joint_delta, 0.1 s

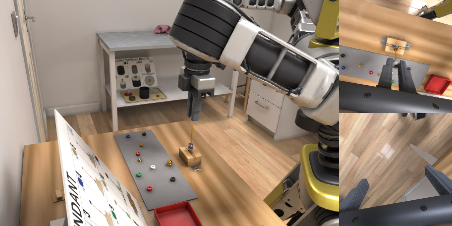R joints 1 107 14 124 113 -93 37, 308 -348 207, 0 0 -100, 0 100 0, 110. L joints 119 24 -108 116 111 -75 122, 346 54 150, 0 1 -100, -61 79 0, 12. Torso joints 408. Base. Camera 230 778 506, 22 -87 -44, -96 -26 4

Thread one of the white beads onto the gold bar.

R499501500500500501500500 L492498494500490507502488 B500500500
